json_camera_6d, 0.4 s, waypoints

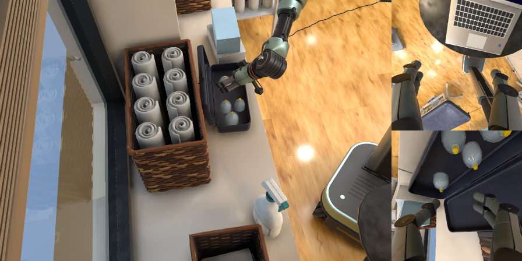R 116 -180 1394, -48 8 88, -66 62 -42, 63, tips 0 -41 146, 12 39 147, -12 40 147. L 849 170 729, 8 53 85, -79 -48 37, 126, tips 0 75 145, 12 -74 147, -12 -74 147. Camera 1207, -8 -53 -84
{"right": {"position": [0.116, -0.180, 1.394], "rotation": [0.578, 0.778, 0.245, -0.663, 0.623, -0.415], "gripper": 0.063, "thumb": [0.000, -0.041, 0.146], "index": [0.012, 0.039, 0.147], "middle": [-0.012, 0.040, 0.147]}, "left": {"position": [0.849, 0.170, 0.729], "rotation": [-0.607, 0.697, -0.381, -0.791, -0.484, 0.375], "gripper": 0.126, "thumb": [0.000, 0.075, 0.145], "index": [0.012, -0.074, 0.147], "middle": [-0.012, -0.074, 0.147]}}

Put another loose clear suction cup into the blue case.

{"right": {"position": [0.131, -0.086, 1.269], "rotation": [0.601, 0.759, -0.252, -0.770, 0.465, -0.436], "gripper": 0.064, "thumb": [0.000, -0.041, 0.146], "index": [0.012, 0.040, 0.147], "middle": [-0.012, 0.040, 0.147]}, "left": {"position": [0.849, 0.169, 0.729], "rotation": [-0.607, 0.696, -0.382, -0.791, -0.484, 0.374], "gripper": 0.126, "thumb": [0.000, 0.075, 0.145], "index": [0.012, -0.074, 0.147], "middle": [-0.012, -0.074, 0.147]}}
